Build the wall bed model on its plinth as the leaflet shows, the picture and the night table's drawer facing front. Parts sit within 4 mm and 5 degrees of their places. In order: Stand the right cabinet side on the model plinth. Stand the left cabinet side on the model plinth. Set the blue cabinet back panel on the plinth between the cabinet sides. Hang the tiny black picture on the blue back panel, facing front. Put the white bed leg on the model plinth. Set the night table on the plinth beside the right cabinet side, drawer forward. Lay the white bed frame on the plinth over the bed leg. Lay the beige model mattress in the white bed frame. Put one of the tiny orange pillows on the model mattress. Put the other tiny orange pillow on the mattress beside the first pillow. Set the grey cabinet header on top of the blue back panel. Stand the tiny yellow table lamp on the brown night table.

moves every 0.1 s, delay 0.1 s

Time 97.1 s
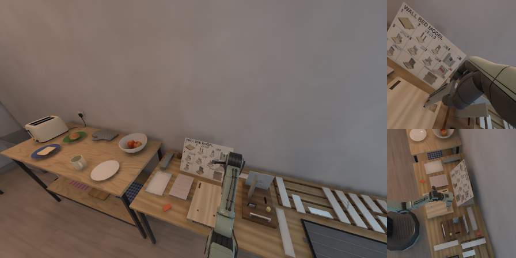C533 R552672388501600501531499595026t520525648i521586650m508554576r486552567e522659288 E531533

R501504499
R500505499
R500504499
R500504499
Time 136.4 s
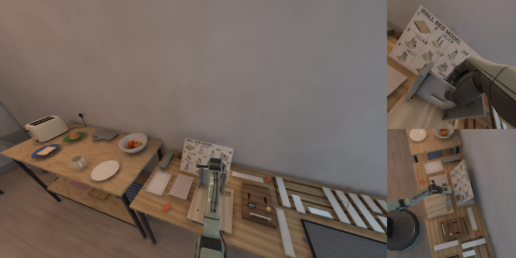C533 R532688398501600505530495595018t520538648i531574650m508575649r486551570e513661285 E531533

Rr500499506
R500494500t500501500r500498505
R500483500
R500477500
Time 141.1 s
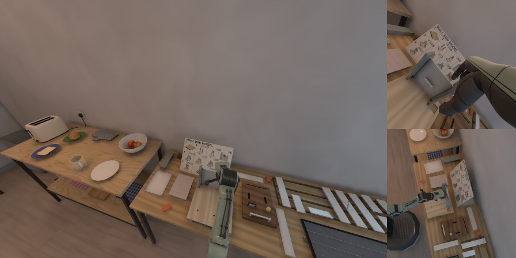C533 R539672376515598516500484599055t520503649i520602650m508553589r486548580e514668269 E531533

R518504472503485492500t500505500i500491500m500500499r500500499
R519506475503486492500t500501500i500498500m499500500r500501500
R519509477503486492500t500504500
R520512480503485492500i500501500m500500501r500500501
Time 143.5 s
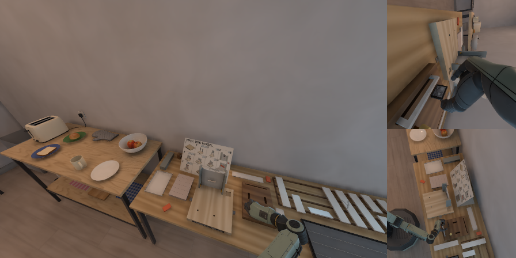C533 R594715354521567571404500529043t520513649i520599650m508553590r486548580e540664261 E531533

R502507507
R505514513
R506515514
R505512512500500499500
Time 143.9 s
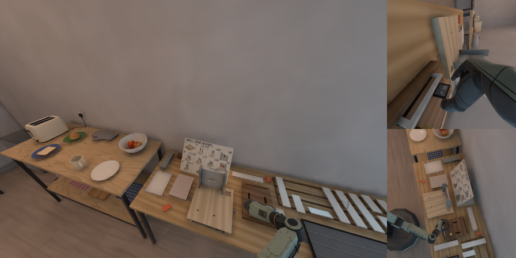C533 R595718357522567571404500529043t520513649i520599650m508553590r486548580e543663263 E531533

R502507507
hold
hold
Rt500502500i500498500
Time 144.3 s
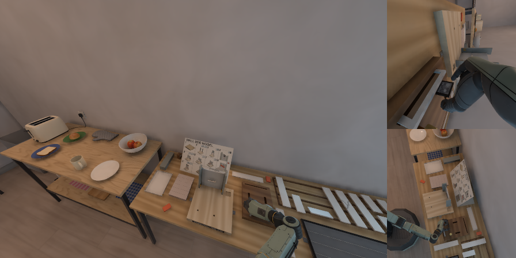C533 R596722360522567571404501529043t520513649i520599650m508553590r486548580e545661266 E531533

Rt500505500i500495500
Rt500508500i500491500
Rt500511500i500489500
Rt499500500i500499500
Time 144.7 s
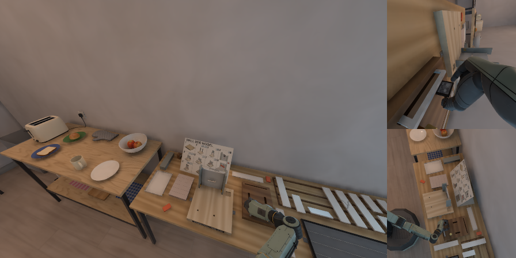C533 R596722360522567571404501529034t520519649i520592650m508553590r486548580e545661266 E531533

Rt500504500i500496500m500500498r500500498
Rt501508499i501492499m500499496r500500496
Rt501514498i501487498
Rm500500496r500500496
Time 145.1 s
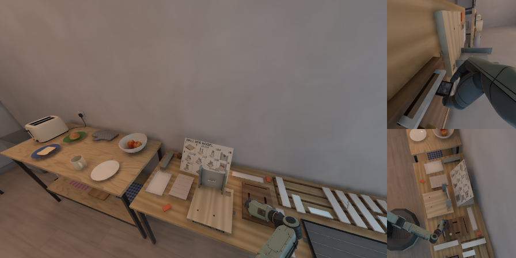C533 R596722360522567571404501529028t520523649i520588650m508552587r486548577e545661266 E531533

Rt500513498i501487498m500500496r500500497
R500499500m500500496r500500497
R500495500m500500496r500501497
R500492500t501513498m500500496r500501497
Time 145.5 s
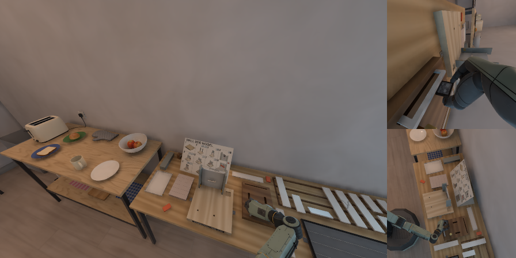C533 R596721360522567571404501529027t519524649i519588650m508552582r487548573e545661266 E531533

R500489500
R500487500m500500497r500501497
R500487500
R500488500m500501498r500501497
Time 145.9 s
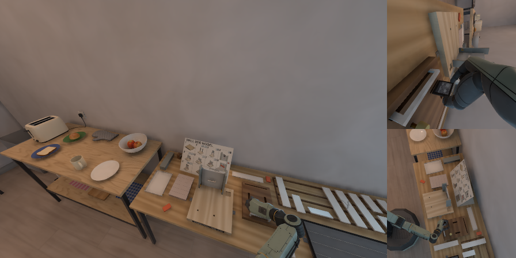C533 R596716360522567571404501529027t519524649i519588650m508552578r486550570e544661265 E531533

R500492500
hold
Rm500501499r500501499
hold
R498499501
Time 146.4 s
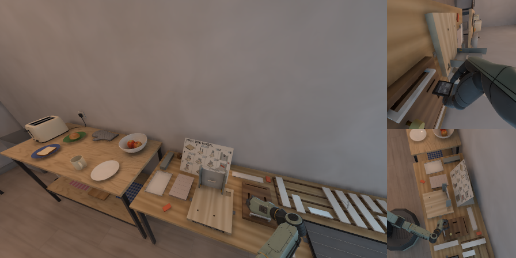C533 R596714360522567571404501529028t519524649i519588650m508553577r486551568e544662265 E531533

R486495503
R472491506501500500500
R460488508
R454486509501500500500
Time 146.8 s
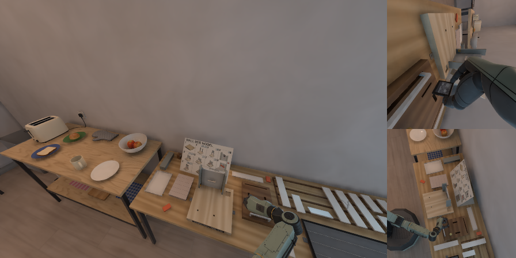C533 R590712361522567571404501529028t519524649i519588650m508554576r486552567e539664263 E531533

R452486510502500500500
R453486511
R453485511502499499500
R454485512503499499500
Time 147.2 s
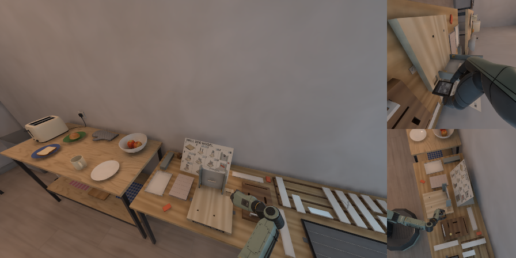C533 R569705365523565572404501530028t519524649i519588650m508554576r486552567e526669258 E531533

R454485513503499500500
R454484514504500500500
R456484517505500499500
R457484519506499498500
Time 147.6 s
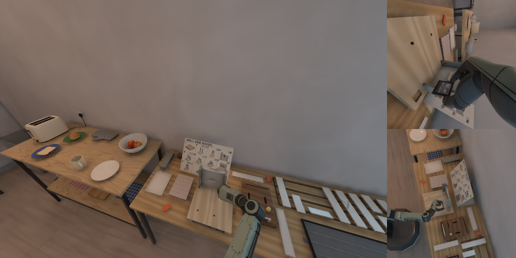C533 R549698371524562575404501530028t519524649i519588650m508554576r486552567e516672254 E531533

R460485520506499498500
R466487521506499499500
R479494524504499499500
R491502527503499499500
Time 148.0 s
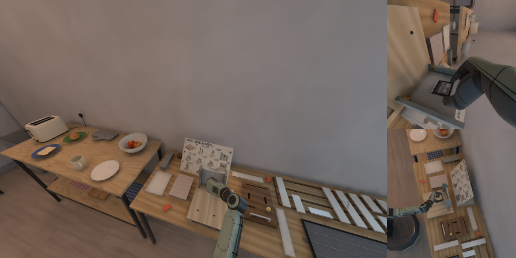C533 R531691380525555579404501529028t519524649i519588650m508554576r486552567e512672252 E531533

R500507525
R505508518
R504504510
hold
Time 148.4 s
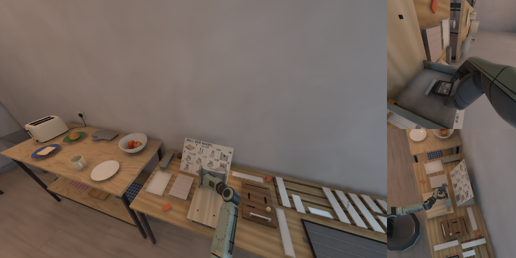C533 R529693391525553581404502529028t519524649i519588650m508554576r486552567e513671259 E531533

hold
hold
hold
R501503501
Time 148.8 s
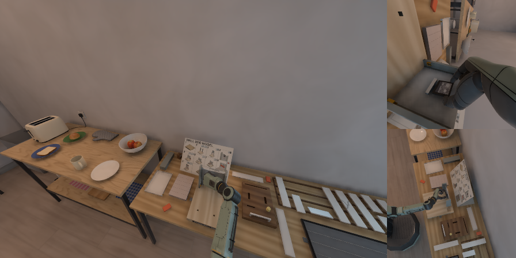C533 R530693392525553581404502529028t519524649i519588650m508554576r486552567e514671260 E531533

R501504502
R501504503
R501505503499500501500
R501506502498500501500
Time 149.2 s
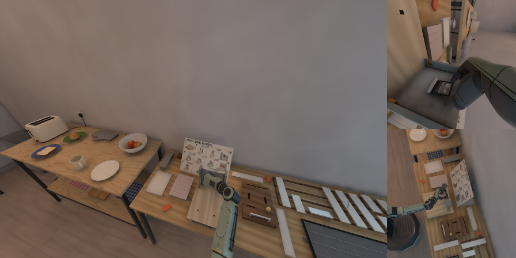C533 R530695392525553581404502528028t519524649i519588650m508554576r486552567e514670261 E531533

R501505501
R501505501498500500500t500513498i502487498
hold
R500501500
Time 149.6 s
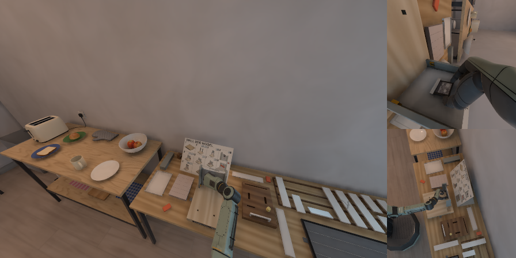C533 R531697393524555580404501528028t519524649i519588650m508554576r486552567e515670262 E531533

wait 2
Rt500506499i501494499
Rt501500500i500499500
Rt500499500i500501500
hold
Rt500499500i500501500
Ri500501500
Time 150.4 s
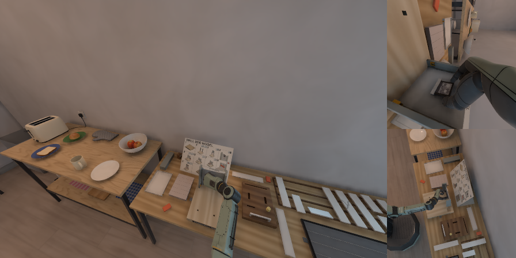C533 R531698393524556579404502528031t519522649i519589650m508554576r486552567e515670262 E531533

Rt500495500i500505500m500500501r500500501
Rt500494500i500506500m500499506r500498506
Rt501496500m500498509r500497508
R500500500m500498509r500497508
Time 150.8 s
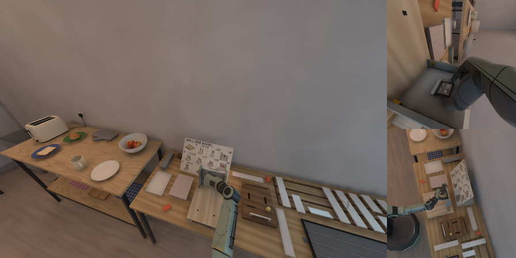C533 R531698393524556579404502528037t518518649i519593650m508554578r486551569e515670262 E531533

Rm500500507r500499506
Rm500501505r500500504
R499500496r500500503
R496499488r500500502
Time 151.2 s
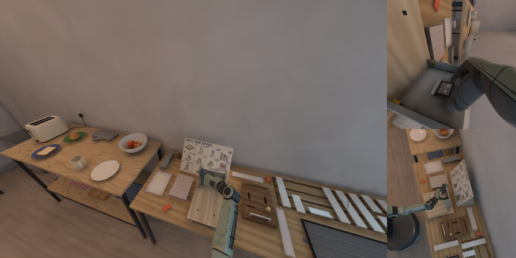C533 R531698393524556579404502528039t520516649i519595650m508552588r486548578e515670262 E531533

R496498486
hold
R499499499
hold
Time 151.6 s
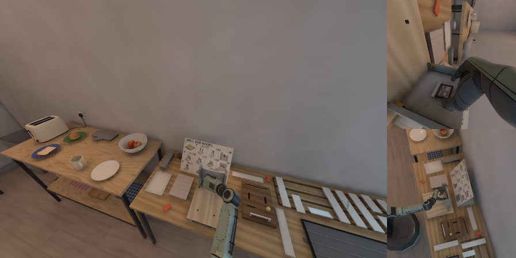C533 R529697389524556579404502528039t520516649i519595650m508553589r486548580e513671259 E531533

hold
hold
Rt500502500i500498500
Rt500505500i500495500
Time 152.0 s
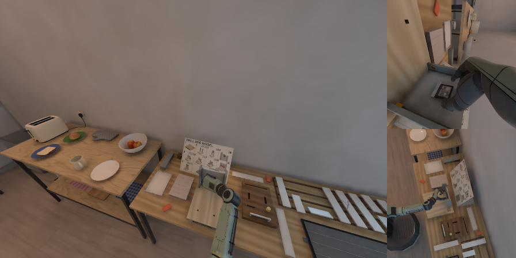C533 R529697389524556579404502528039t520516649i519595650m508553589r486548580e513671259 E531533

Rt500508500i500491500
Rt500511500i501489500
Rt500511500i501489500
Rt500509500i501495500
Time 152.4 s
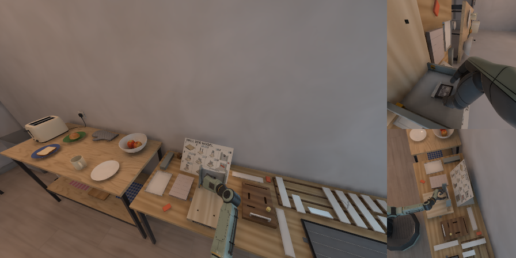C533 R529697389524556579404502528027t520524649i519587650m508553589r486548580e513671258 E531533

Rt500503500i500496500
Rt500499500
Rt500503499i500494499m500500499r500500499
Rt500501500i500499500m500499500r500500501
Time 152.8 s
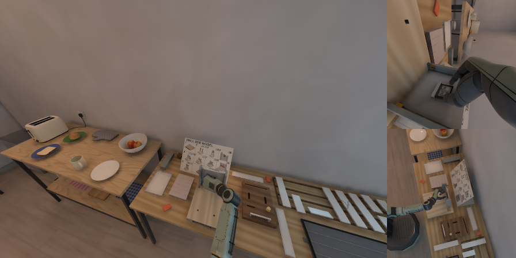C533 R529697389524556579404502528017t520530649i520580650m508553589r486548580e513671259 E531533

R501500500t500504499i500497499r500500499
R502501502t499500500i500502500m500500501r500500501
R502502505
R503502507
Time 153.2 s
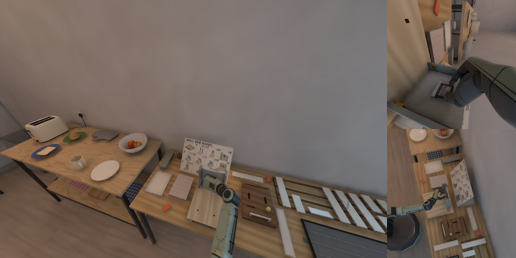C533 R530697389524556579404502528013t519533648i521578649m508552589r486548580e513671259 E531533

R503502507
hold
hold
R498499494
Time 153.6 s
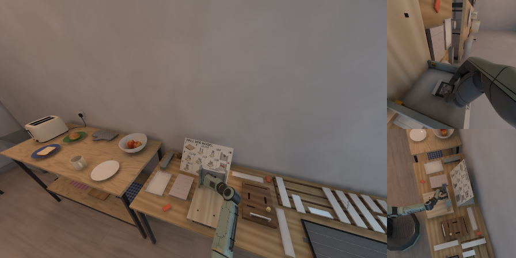C533 R531698392524556579404502528014t519533648i521580650m508553590r486548580e514670261 E531533

R497497488
R496493484
R495489483
R495489484
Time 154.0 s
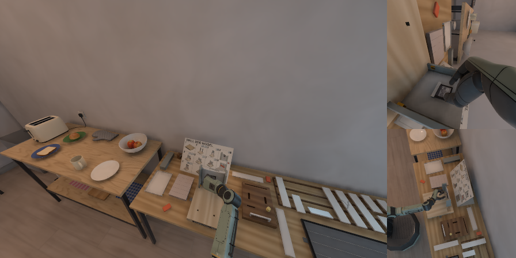C533 R529696387524556579404502528014t519533648i521580650m508553590r486548580e513671257 E531533

R496490487
R498495492
R499499498
hold
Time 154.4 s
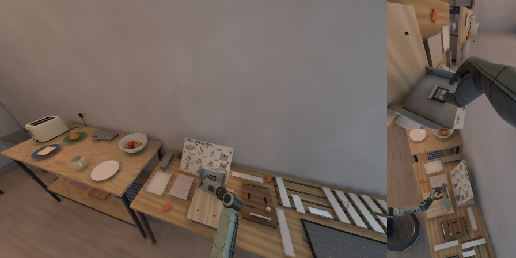C533 R528692381524556579404502528014t519533648i521580650m508553590r486548580e511672253 E531533

hold
hold
Rt500495501i500507502m499500504
Rt500483503i502519503m499504523
Rt500467502i506532502m497529549
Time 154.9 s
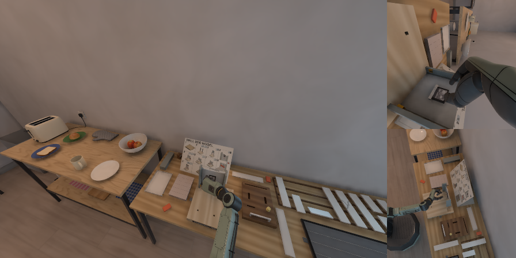C533 R527693382524556579404502528015t519533648i521580650m508553590r486548580e511672253 E531533

Rt501464499i506533499m499557554
Rt501474497i506523497m500566534
Rt500485496i505514497m503545511
Rm502522500
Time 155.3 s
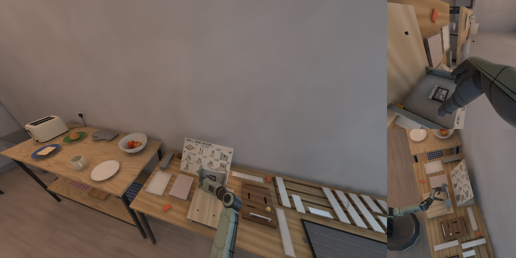C533 R527693382524556579404502528098t520494650i527619651m506604650r486548580e511672253 E531533

Rt500496499
Ri501503499
hold
R501500499499501501500t500506501i500499500m500499500
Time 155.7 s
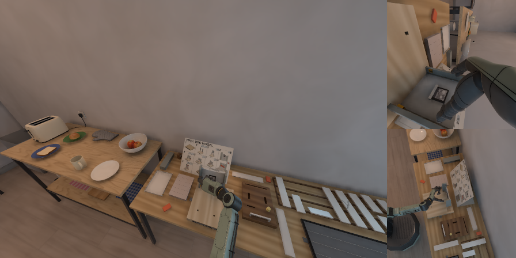C533 R527693382524556579404502528115t519487647i530624650m508625650r486548580e511672253 E531533

R506502494498504503500t500510501i500495500m500495500
R512504489497508506500t500512501i500493500m500492500
R517506484496512508500t500511500i501493499m500489500
R520507482496514509500t500511500m500489500
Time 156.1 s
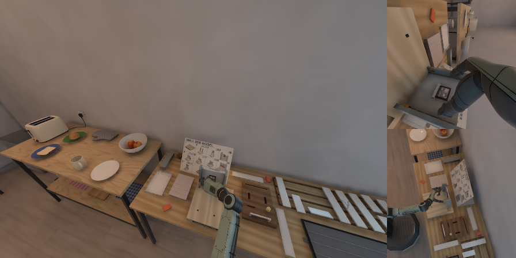C533 R529693380526558577405499533106t520495649i530617652m508622650r486548580e511672251 E531533

R521508481496515509500t500511500i500494499m500489500
R521508482495515509500t500511500i500493500m500489500
R521508482495514510500t500511500i500490500m501489500
R521508483495514509500t500511500i500490500m501489500
